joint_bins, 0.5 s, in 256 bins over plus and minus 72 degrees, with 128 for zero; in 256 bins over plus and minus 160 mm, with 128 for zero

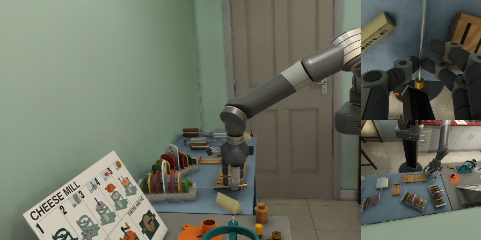R joints -93 69 -60 96 40 63 58, 452 418 892, 14 -14 -98, 48 -86 19, 0, tips 0 -13 176, 30 21 179, 0 10 177, -30 73 178. Torso joints 839. Base. Camera -89 1503 1395, 56 -80 -20, -83 -56 -8

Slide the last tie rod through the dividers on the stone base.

131 129 128 123 126 130 129 0 128 128 128 128 128 128 128 128 128 128 128 128 128 128 128 128
